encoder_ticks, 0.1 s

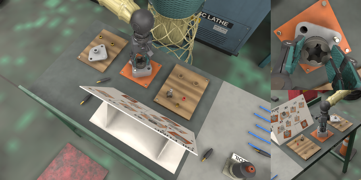R joints 117 37 68 113 107 77 43, 667 -77 81, 3 0 -100, 45 -89 1, 54. Torso joints 526. Camera 1184 45 824, -43 -12 -89, -27 96 0
3385,2468,2823,3331,3266,2925,2542,54,526

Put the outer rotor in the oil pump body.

3390,2467,2815,3334,3265,2920,2598,44,526
